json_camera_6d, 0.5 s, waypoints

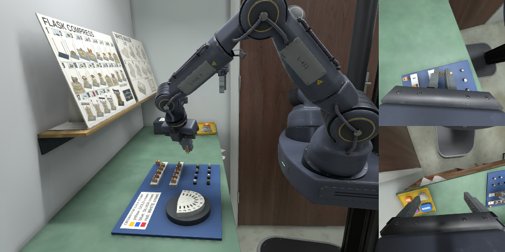R 156 -172 991, 5 96 27, -23 27 -93, 110. L -6 73 767, 25 70 67, 90 8 -42, 14. Camera 368, -5 -96 -27
{"right": {"position": [0.156, -0.172, 0.991], "rotation": [0.972, 0.014, -0.237, -0.231, 0.273, -0.934], "gripper": 0.110}, "left": {"position": [-0.006, 0.073, 0.767], "rotation": [0.347, -0.709, 0.614, 0.903, 0.077, -0.422], "gripper": 0.014}}

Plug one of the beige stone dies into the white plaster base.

{"right": {"position": [0.155, -0.172, 0.991], "rotation": [0.971, 0.014, -0.237, -0.231, 0.274, -0.934], "gripper": 0.110}, "left": {"position": [0.001, 0.088, 0.665], "rotation": [0.807, -0.586, 0.076, 0.270, 0.251, -0.929], "gripper": 0.000}}
